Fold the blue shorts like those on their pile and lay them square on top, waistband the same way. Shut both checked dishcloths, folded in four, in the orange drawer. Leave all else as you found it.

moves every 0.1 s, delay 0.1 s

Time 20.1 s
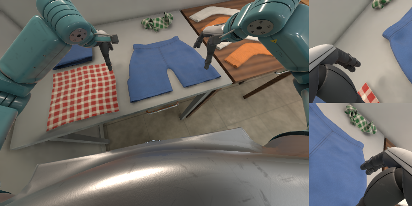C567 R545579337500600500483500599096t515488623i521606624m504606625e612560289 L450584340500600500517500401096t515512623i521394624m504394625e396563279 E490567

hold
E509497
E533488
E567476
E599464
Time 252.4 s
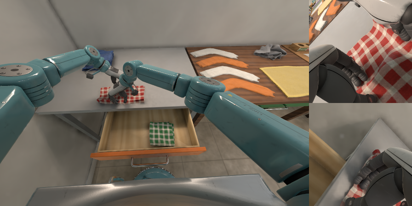C555 R450616336500600500400500495025t515526625i521565626m504566625e534562302 L448616364500600500400500495025t515474625i521435626m504434625e414550299 E497554

Rt500506500i500494500m500495500 Lt500494499i500506499
Rt500506500i500494500m500495500 Lt500494499i500507499m500505500
Rt500506499i500493499m500495500 Lt500494500i500506500m500505500
Rt500506499i500493499m500495500
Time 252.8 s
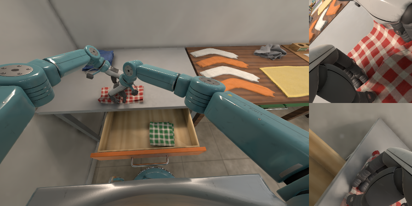C555 R450616336500600500400500495014t515531625i521559626m504561625e534562302 L448616364500600500400500495014t515469624i521441625m505439625e414550299 E497554

Rt500506500i500494500m500495500 Lt500496500i500505500m500505500
Rt500505500i500495500m500495500 Lt500493499i500507499m500505500
Rt500506500i500494500m500495500 Lt500497499i500508499m500505500
Rt500505499i500494498m500494499 Li500503499m500506500
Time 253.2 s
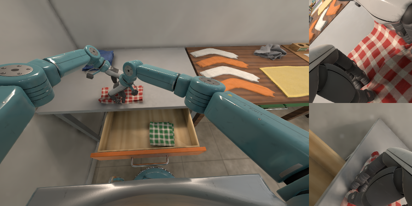C555 R450616336500600500400500495005t515534625i521552626m504556626e534562302 L448616364500600500400500495009t515468625i522444627m505444626e414550299 E497554

Rt501503499m500493499 Lm500506499
Ri500498499m500493499 Lm500507499
Rm500494499 Lt500495499i499504499m500502499
Rt502521494i499491496m500496497 Lt502482495i499512496m500504498
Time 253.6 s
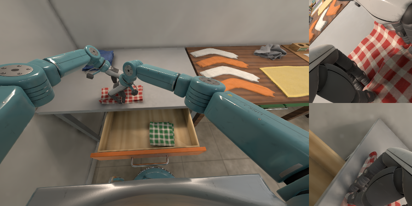C555 R450616336500600500400500495002t514532626i521547625m504551626e534562302 L448616364500600500400500495005t515468625i522446626m504450626e414550299 E497554

Rt504535486i497482491m501492494 Lt503470488i498521491m500508495
Rt506545478i496476486m501488492 Lt505462480i497526486m501512492
Lt505462480
hold
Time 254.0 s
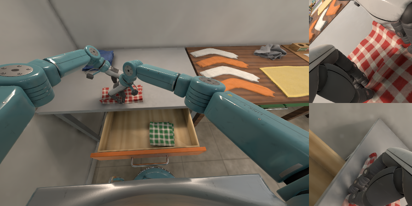C555 R450616336500600500400500495000t513535625i521545624m507551626e534562302 L448616364500600500400500495000t515464624i521449625m502450625e414550299 E497554

Li497525487m503512494
hold
Li497526486
Lt505462480m500513493
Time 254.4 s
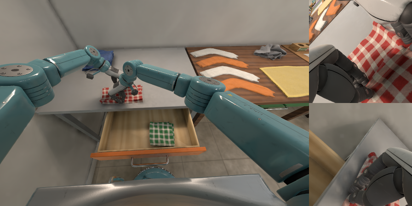C555 R450616336500600500400500495000t513535625i521545624m509551626e534562302 L448616364500600500400500495000t516464624i521450625m506450625e414550299 E497554

hold
hold
hold
Li497526486
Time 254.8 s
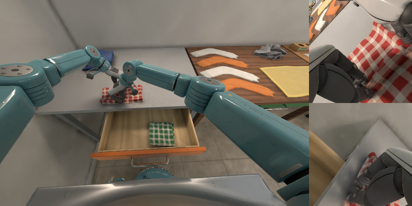C555 R450616336500600500400500495000t513535625i521545624m508551626e534562302 L448616364500600500400500495000t515464624i521450625m504451625e414550299 E497554

hold
hold
Lt505461480
Lm501513493
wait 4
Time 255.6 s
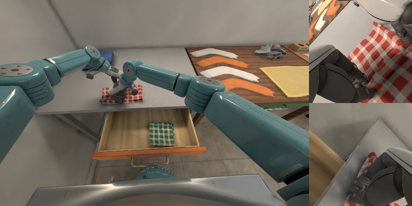C555 R450616336500600500400500495000t513535625i521545624m508551626e534562302 L448616364500600500400500495000t516464624i521450626m506451625e414550299 E497554

R501501499 L499500500
R501498499 L499497500
R500494500e502492503 L499494501
R499490499e502489504 L500490501
R500487499 L500487500
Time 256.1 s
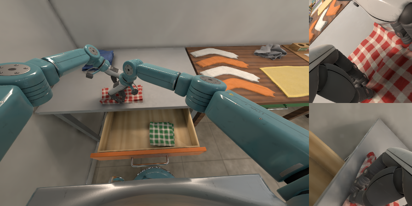C555 R450614336500600500400500495000t512536625i521545624m509551626e535559303 L448614364500600500400500495000t516464624i521450626m506451625e413548299 E497554

R500486499 L500485500
R500485500e502488503 L500484500
R500485500e502485504 L500485500
R500486500e502488504 L499487500
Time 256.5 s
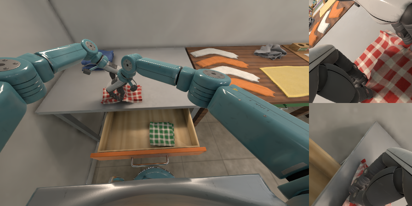C555 R450608336500600500400500495000t512536625i521545624m509551626e536554305 L448608364500600500400500495000t516464624i521450626m506451625e411544298 E497554

R500489500e502493502 L500489500
R500493500 L500493501
hold
hold
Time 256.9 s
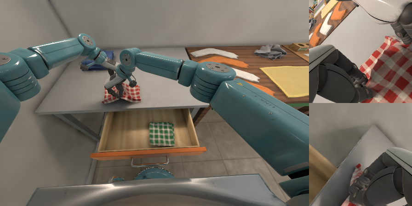C555 R450604336500600500400500495000t512536625i521545624m509551626e536552305 L448604364500600500400500495000t516464624i521450626m506451625e410543298 E497554

hold
R500497500 L500496500
R500492500 L500491501
R500487501 L500487502
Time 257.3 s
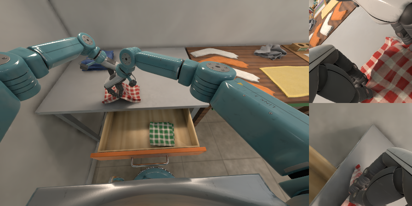C555 R450603336500600500400500495000t512536625i521545624m509551626e536552305 L448603364500600500400500495000t516464624i521450626m506451625e410542298 E497554

R500484501 L500484502
R499480500 L500480501
R499477499 L500477499
R500474497 L500474497e494483497
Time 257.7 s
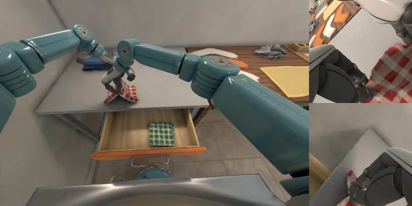C555 R450594336500600500400500495000t512536625i521545624m509551626e536548306 L448595364500600500400500495000t516464624i521450626m506451625e409538298 E497554

R500473494e505480503 L500473494e491481495
R500473490e507476503 L500473490e486481493
R499476486e507479503 L500475486e483483490
R500479482 L499479482e480484488
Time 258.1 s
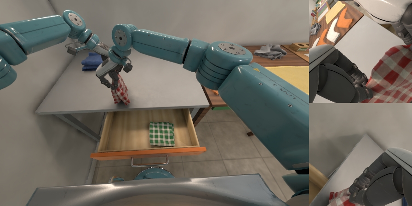C555 R450583332500600500400500495000t512536625i521545624m509551626e539539307 L448583360500600500400500495000t516464624i521450626m506451625e404530295 E497554

R500482479 L500482479
R500487476 L500487476
R500492473 L500492473
R499497472 L500497471
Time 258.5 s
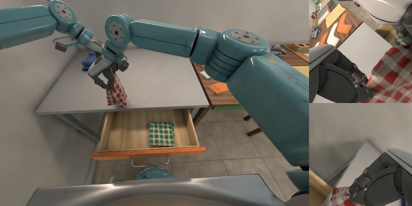C555 R450578323500600500400500495000t512536625i521545624m509551626e543535308 L448578350500600500400500495000t516464624i521450626m506451625e394525289 E497554

R499500472 L500500471e479494482
R499503472 L500502471e481496483
R500504471 L500504471e482497483
R499504471 L499504471e482499482
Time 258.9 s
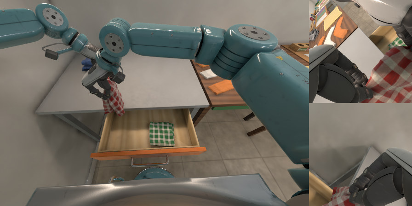C555 R450578312500600500400500495000t512536625i521545624m509551626e545533308 L448578340500600500400500495000t516464624i521450626m506451625e388524283 E497554

R499504472e500500500 L498505471e483500483
R498505472 L498504472e484500482
R498507472 L499507472e486501484
R498508473 L498509473e486503483
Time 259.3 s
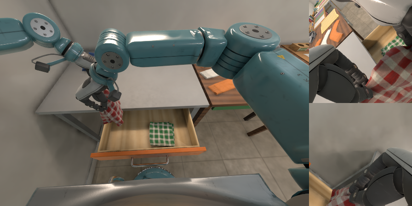C555 R449581299500600500400500495000t512536625i521545624m509551626e545532308 L448580326500600501400500495000t516464624i521450626m506451625e379523274 E497554

R498511474 L498512474e487505484
R498516477 L498516477e489505486
R498521481 L498521481
R498523487e495519500 L498523486
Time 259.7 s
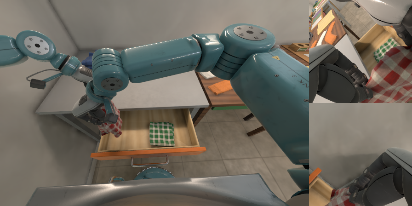C555 R448587289500600500400500495000t512536625i521545624m509551626e542534308 L447587317500600500400500495000t516464624i521450626m506451625e374526268 E497554

R498522491e496527500 L498523491
R499520494e499528500 L499520494
R499517496e499521499 L500516496
R499514497e498517498 L499513497
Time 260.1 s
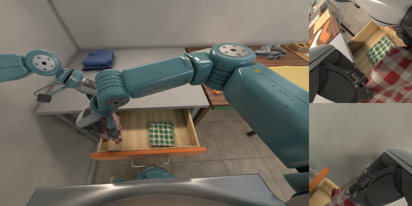C555 R447595286500600500400500495000t512536625i521545624m509551626e541544308 L446595313500600500400500495000t516464624i521450626m506451625e373529267 E497554

R500510498e499513498 L499511498
R500506499
L500502500
hold
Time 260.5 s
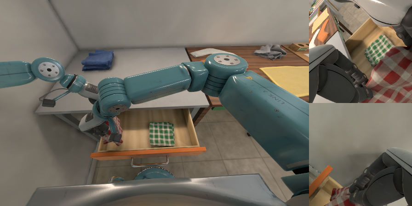C555 R447599285500600500400500495000t512536625i521545624m509551626e541548307 L446598313500600500400500495000t516464624i521450626m506451625e373530267 E497554

hold
hold
hold
hold
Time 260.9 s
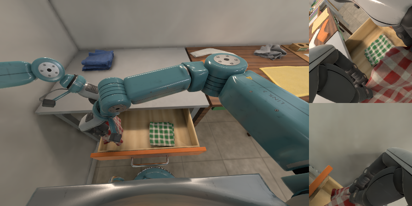C555 R447599285500600500400500495000t512536625i521545624m509551626e541548307 L446599313500600500400500495000t516464624i521450626m506451625e373530267 E497554

hold
hold
hold
hold
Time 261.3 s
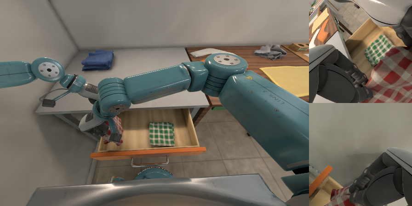C555 R447599285500600500400500495000t512536625i521545624m509551626e541548307 L446599313500600500400500495000t516464624i521450626m506451625e373530267 E497554

R500504500 L500504500
R499508500 L499508500
R497512500500500501500e499516498 L497512500
R494514499e498523496 L494513500500500501500
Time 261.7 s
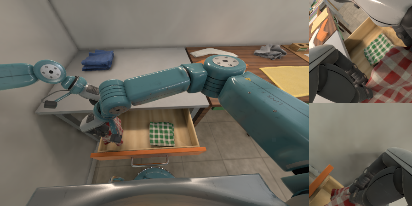C555 R447601285499600500400499495000t512536625i521545624m509551626e541551307 L446601313500600500400500495000t516464624i521450626m506451625e373531267 E497554

R491515499500500502500e495522494 L491515500500500502500
R488514499500500503500e494516494 L488515500500500503500
R486515499500500503500e493519493 L486515499500500504500
R486515499500500504500e493524491 L486515499500500504500
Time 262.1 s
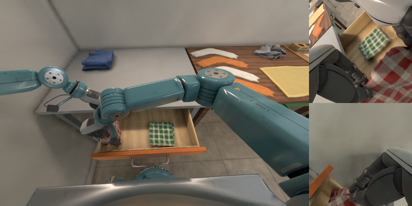C555 R442608285496600499400496495000t512536625i521545624m509551626e538559304 L441608313496600500400496495000t516464624i521450626m506451625e372533267 E497554

R490517500500500504500e498523492 L489516500500500504500
R496518500500500504500 L495517500500500504500
R505517500500500505500 L505517501500500505500
R513514500500500505500e520520496 L513514501499500505500
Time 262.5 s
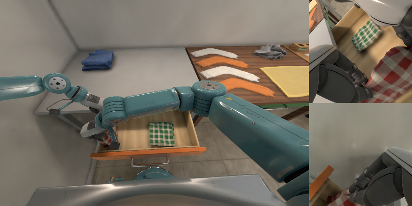C555 R440615285490599499401490495000t512536625i521545624m509551626e540568302 L439615312490599500401490495000t516464624i521450626m506451625e374534269 E497554

R518511500500500504500e524523494 L518511501499500504500e512503517
R519508501500500503500e525518495 L520508501500500503500
R520507501500500502500 L520506501500500502500
R520506501500500502500 L520505501500501502500
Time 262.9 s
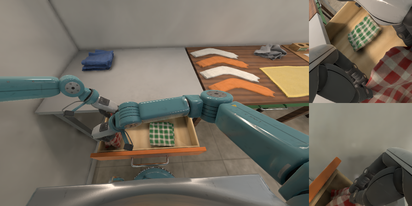C555 R447618285485599500401485495000t512536625i521545624m509551626e550575300 L446619313485599499401485495000t516464624i521450626m506451625e379535276 E497554

R520506501500500502500 L520506501500500502500
R520507501499500502500 L520507501500500502500
R520508501499500502500 L520508501500500502500
R519509501500500502500 L519509501
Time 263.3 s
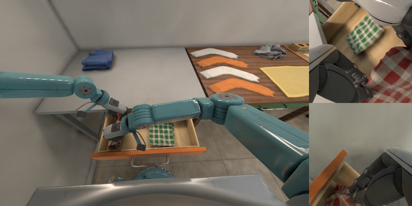C555 R456621286482598499402482495000t512536625i521545624m509551626e560577299 L455622313482598499402482495000t516464624i521450626m506451625e386536283 E497554

R516510500 L516509501500500501500
R514510500500500501500 L514508501501500501500
R511507500 L511507500501500501500
R509505501500500501500 L509506500500500501500
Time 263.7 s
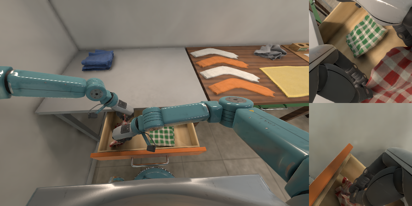C555 R462625286480598499402480495000t512536625i521545624m509551626e567579297 L461625314480598499402480495000t516464624i521450626m506451625e391537288 E497554

R504503500
hold
R500500500
R500500500
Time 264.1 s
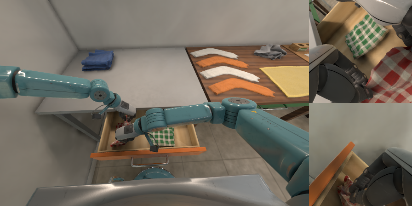C555 R463626286479598499402479495000t512536625i521545624m509551626e568580297 L462626314480598499402480495000t516464624i521450626m506451625e393537289 E497554

L501500500
R502502500 L503502500e506498504
R505504500 L505504500
R509506500 L508506501500500501500
R511508500499500501500 L510508501
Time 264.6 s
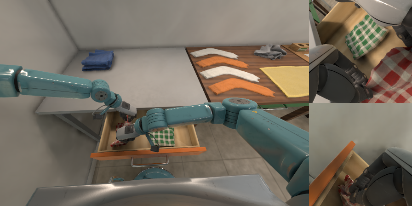C555 R464627286479598499402479495000t512536625i521545624m509551626e569580296 L463627314480598499402480495000t516464624i521450626m506451625e394537290 E497554

R513510501 L512509501
R514511501500500501500 L514510501500500501500
R514511501 L514511501
R514512500500500501500 L514512500500500501500
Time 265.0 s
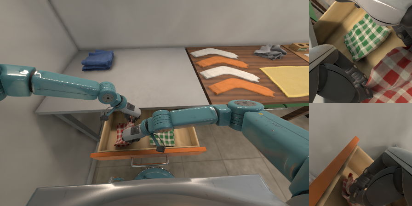C555 R470631286478598499403478495000t512536625i521545624m509551626e576581294 L469631314478598499403478495000t516464624i521450626m506451625e401540294 E497554

R513513500 L513513501
R513513501500500501500 L513513501500500501500
R512513501 L512513501
R512513500500500501500 L512513500
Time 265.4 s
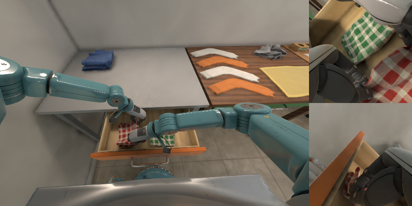C555 R475636287477597499403477495000t512536625i521545624m509551626e580582292 L473636314477597498403477495000t516464624i521450626m506451625e406543296 E497554

R511513500 L511512500
R509511501 L509510501
R507508501 L507508500e511503504
R506506500 L505506501e509501503
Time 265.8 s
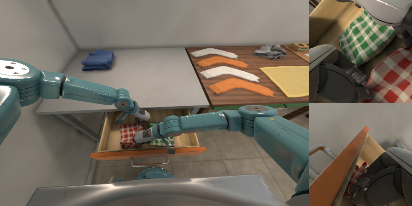C555 R480641287476597499403476495000t512536625i521545624m509551626e584582290 L478641314477597498403477495000t516464624i521450626m506451625e411547299 E497554

R503504500 L503503501e505501502
Le501502500
R500500500 L500500500
hold
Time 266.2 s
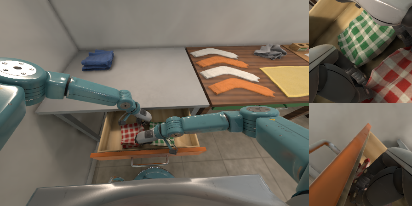C555 R481643287476597499403476495000t512536625i521545624m509551626e585582289 L480643314477597499403477495000t516464624i521450626m506451625e413547299 E497554

L500500500500500501500
hold
Rt507536482i497482489m496489493 Lt504465483i497522489m499510494
Rt505516493i499500498m496501497 Lt501484494i499504497m499496499
